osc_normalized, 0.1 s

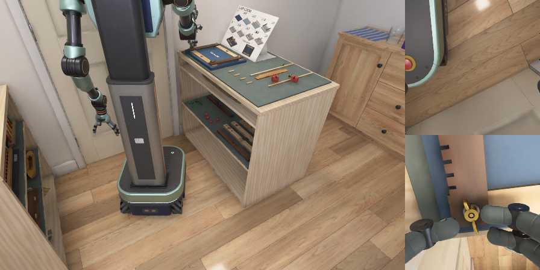R 608 -252 862, 0 0 -100, -90 -44 0, 21, tips 0 -20 129, 12 15 130, -12 21 131. L 80 286 488, 0 6 -100, 3 100 6, 126, tips 0 75 145, 12 -74 147, -12 -74 147. Base. Camera -1184 -337 1480, 78 0 -62, 1 -100 0

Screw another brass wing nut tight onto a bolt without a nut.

[0.001, -0.005, 0.002, 0.000, 0.002, 0.329, 0.62, 0.000, 0.000, 0.000, 0.000, 0.000, 0.000, 0.000, 0.000, 0.000, 0.000, 0.000, 0.000, 0.000, 0.000, 0.000, -1.00, 0.000, 0.000, 0.000, 0.000, 0.000, 0.000, 0.000, 0.000, 0.000, 0.000, 0.000, 0.000]
